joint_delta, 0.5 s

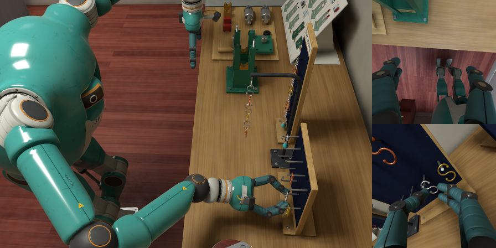R joints 70 67 -70 103 -16 -48 -124, 685 -256 88, 96 7 -27, -13 -75 -65, 15, tips 0 -17 146, 12 15 147, -12 16 147. L joints 103 74 -57 117 -76 100 -21, 434 200 229, 0 0 -100, 0 -100 0, 126, tips 0 75 145, 12 -74 147, -12 -74 147. Torso joints 411. Base. Camera 514 -759 940, -9 66 -74, 100 7 -6

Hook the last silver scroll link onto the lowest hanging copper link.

R503503500504505499497496t500502499i500498499m500499499 B500500500
